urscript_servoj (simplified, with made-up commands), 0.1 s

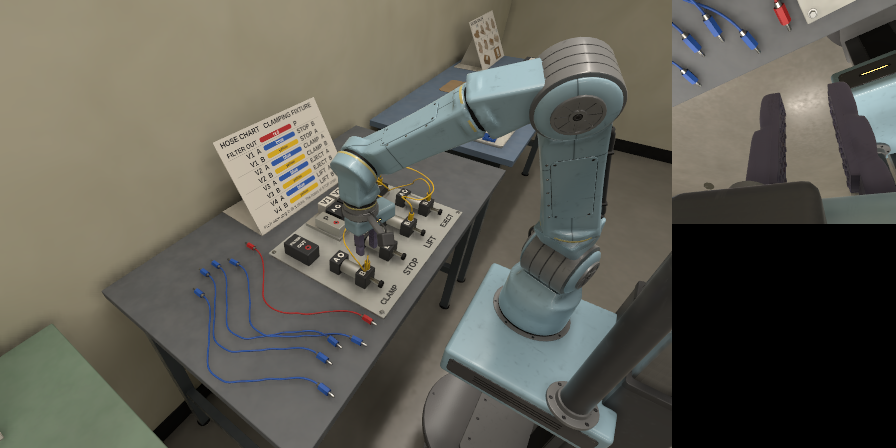R joints -70 21 -48 115 4 68 6, 397 220 212, -10 2 -99, -26 -97 0, 26. Torso joints 510. Base. Camera 111 698 747, 46 -61 -64, -81 -59 -1
servoj([-1.2173, 0.3628, -0.8430, 2.0070, 0.0663, 1.1830, 0.1045])
rq_move(164)
set_torso([0.510])
set_base([0.000, 0.000, 0.0000])

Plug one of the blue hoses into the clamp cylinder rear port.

servoj([-1.2128, 0.3563, -0.8449, 2.0126, 0.0662, 1.1808, 0.0980])
set_base([0.000, 0.018, -0.0001])
